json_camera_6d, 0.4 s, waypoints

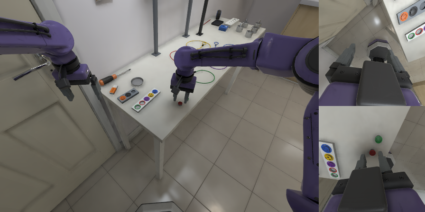R 97 -34 660, 1 62 79, 96 21 -18, 38. L -277 -38 538, 0 64 77, 100 -6 5, 94. Camera 526, 0 -64 -77
{"right": {"position": [0.097, -0.034, 0.660], "rotation": [0.276, -0.756, 0.593, 0.961, 0.213, -0.176], "gripper": 0.038}, "left": {"position": [-0.277, -0.038, 0.538], "rotation": [-0.072, -0.763, 0.642, 0.997, -0.056, 0.046], "gripper": 0.094}}

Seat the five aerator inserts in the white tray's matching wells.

{"right": {"position": [0.099, -0.020, 0.678], "rotation": [0.276, -0.755, 0.594, 0.961, 0.212, -0.178], "gripper": 0.038}, "left": {"position": [-0.277, -0.038, 0.538], "rotation": [-0.072, -0.764, 0.642, 0.997, -0.056, 0.046], "gripper": 0.094}}
